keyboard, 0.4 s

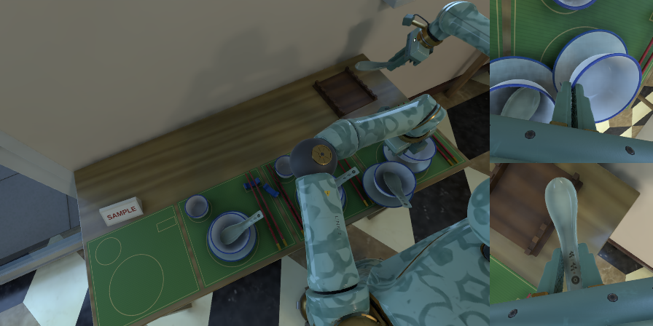R 459 682 703, -38 91 19, 33 -6 94, 20. L 407 698 366, 25 96 8, 88 -26 40, 4. Base. Camera 784, -8 89 44, 100 9 0

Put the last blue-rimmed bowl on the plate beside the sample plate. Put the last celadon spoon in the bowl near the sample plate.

R> x19 L> f10 w1 x4
